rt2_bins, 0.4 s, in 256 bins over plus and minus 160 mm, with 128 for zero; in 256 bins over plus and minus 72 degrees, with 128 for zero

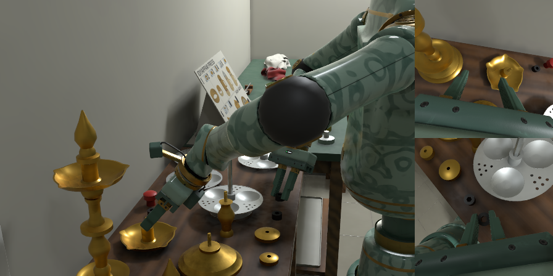R 296 -19 39, 26 46 -85, 87 -50 -1, 21. L 521 284 116, 64 -4 -77, -7 -100 0, 60. Base. Camera 186 1117 593, 24 -91 -33, -97 -24 -4

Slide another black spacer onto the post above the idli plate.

0 154 135 196 128 128 128 227 128 128 128 128 128 128 115 128 128 128
